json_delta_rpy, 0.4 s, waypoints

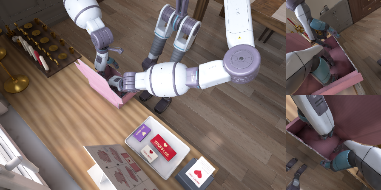R 479 -71 842, -61 -23 -76, 78 0 -62, 25, tips 65 45 150, 37 131 153, 8 50 80. L 550 79 782, -1 1 -100, -6 100 1, 31, tips 20 -34 152, 29 -86 153, 6 -86 154. Camera 956 563 1720, -44 -34 -83, -68 73 6

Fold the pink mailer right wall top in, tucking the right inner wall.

{"right": {"position": {"x": 1.9, "y": -7.5, "z": 0.3}, "rotation": {"roll": -2.8, "pitch": 1.0, "yaw": -2.2}, "grip": 0.19, "thumb": {"thumb_x": -0.4, "thumb_y": 0.3, "thumb_z": 0.0}, "index": {"index_x": -9.0, "index_y": -6.0, "index_z": 2.0}, "middle": {"middle_x": 0.0, "middle_y": 0.1, "middle_z": 0.0}}, "left": {"position": {"x": -8.9, "y": 11.4, "z": -29.9}, "rotation": {"roll": -0.8, "pitch": 0.5, "yaw": -0.6}, "grip": 0.30, "thumb": {"thumb_x": 1.1, "thumb_y": 4.5, "thumb_z": 0.3}, "index": {"index_x": 0.8, "index_y": -0.1, "index_z": 0.4}, "middle": {"middle_x": 0.3, "middle_y": -0.4, "middle_z": 1.1}}}
